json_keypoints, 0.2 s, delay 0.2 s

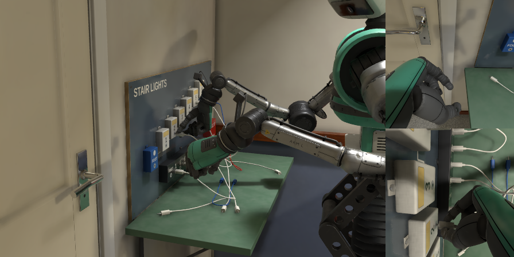R 604 -108 1013, 64 52 -56, -17 -61 -77, 1, tips 13 34 124, 16 56 126, 6 45 64, -10 43 57, -22 42 51. L 404 313 1031, 16 -57 -81, -96 -28 0, 14, tips 15 -26 124, 15 -67 126, 7 -43 74, -10 -40 66, -21 -39 60. Base. Camera 102 1349 1389, 29 -93 -23, -95 -30 1
{"right": {"points": [526.7, -170.9, 1080.4, 605.9, -101.7, 1021.6, 602.2, -114.8, 1005.2], "thumb": [13.3, 34.3, 124.3], "index": [16.3, 56.5, 126.4], "middle": [6.5, 44.7, 63.6], "ring": [-9.8, 42.9, 56.6], "little": [-21.8, 41.8, 51.4]}, "left": {"points": [384.4, 381.6, 1127.6, 387.5, 308.6, 1030.9, 420.2, 318.2, 1030.7], "thumb": [14.9, -26.3, 124.3], "index": [15.1, -67.1, 125.5], "middle": [6.5, -43.5, 74.3], "ring": [-9.7, -39.8, 66.3], "little": [-21.4, -39.1, 59.8]}, "base": [0.0, 0.0, 0.000]}

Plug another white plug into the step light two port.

{"right": {"points": [529.1, -169.7, 1080.4, 608.4, -101.0, 1021.3, 605.0, -113.3, 1005.9], "thumb": [17.2, 49.8, 119.8], "index": [18.8, 39.9, 120.4], "middle": [6.4, 44.6, 63.3], "ring": [-9.9, 43.0, 56.0], "little": [-21.1, 41.1, 51.7]}, "left": {"points": [385.0, 381.7, 1127.3, 388.1, 308.7, 1030.6, 420.7, 318.2, 1030.4], "thumb": [14.9, -26.4, 124.3], "index": [14.8, -67.4, 125.5], "middle": [6.5, -43.5, 74.5], "ring": [-9.7, -40.4, 65.8], "little": [-20.9, -39.3, 59.2]}, "base": [0.0, -0.1, 0.000]}
